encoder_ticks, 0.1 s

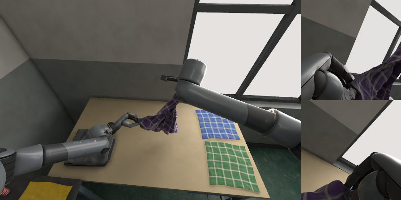R joints 54 47 -56 112 34 -89 79, 626 -97 1250, 0 0 -100, 98 -19 0, 0, tips 17 42 122, 24 56 124, 6 58 125, -13 51 121. L joints 30 54 -75 85 49 27 69, 582 109 1053, 6 -90 -42, -97 5 -24, 0, tips 15 -46 121, 24 -56 124, 6 -56 124, -13 -51 121. Torso joints 928. Base. Head 5 45. Camera 155 8 1686, 69 6 -72, 9 -100 0
2667,2588,1406,3326,2439,1030,2944,0,17,42,122,24,56,124,6,58,125,-13,51,121,2394,2659,1195,3020,2601,2359,2828,0,15,-46,121,24,-56,124,6,-56,124,-13,-51,121,928,0,0,2048,2104,2560

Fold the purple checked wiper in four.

2652,2615,1399,3342,2439,1057,2940,0,20,63,111,23,41,118,6,48,121,-13,51,121,2450,2702,1144,3041,2563,2336,2877,0,20,-65,112,23,-42,118,6,-50,120,-13,-52,121,928,0,0,2048,2105,2560
